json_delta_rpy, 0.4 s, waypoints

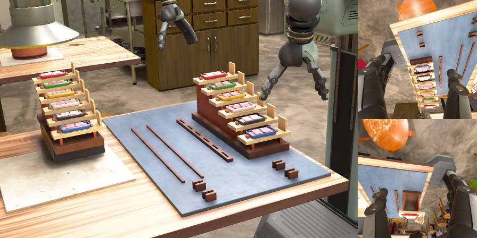R 449 -387 233, -6 25 -97, -97 -23 0, 126, tips 0 -75 145, 23 74 147, 0 74 147, -23 74 147. L 457 380 238, -8 -23 -97, 95 -30 0, 126, tips 0 76 145, 23 -74 146, 0 -74 147, -23 -74 147. Base. Camera 1160 1335 616, -35 -87 -35, -92 39 -5

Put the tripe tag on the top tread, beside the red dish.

{"right": {"position": {"x": 0.0, "y": 0.0, "z": 0.2}, "thumb": {"thumb_x": 0.0, "thumb_y": -0.4, "thumb_z": -0.2}, "index": {"index_x": 0.0, "index_y": -0.1, "index_z": 0.1}, "middle": {"middle_x": 0.0, "middle_y": -0.1, "middle_z": 0.1}, "ring": {"ring_x": 0.0, "ring_y": -1.0, "ring_z": 0.3}}, "left": {"position": {"x": 6.5, "y": 41.7, "z": -3.7}, "rotation": {"roll": -1.3, "pitch": -0.1, "yaw": 14.3}, "thumb": {"thumb_x": 0.0, "thumb_y": 0.3, "thumb_z": -0.1}, "index": {"index_x": 0.0, "index_y": 0.1, "index_z": 0.1}, "middle": {"middle_x": 0.0, "middle_y": -0.2, "middle_z": -0.6}, "ring": {"ring_x": 0.0, "ring_y": -0.2, "ring_z": -0.6}}}
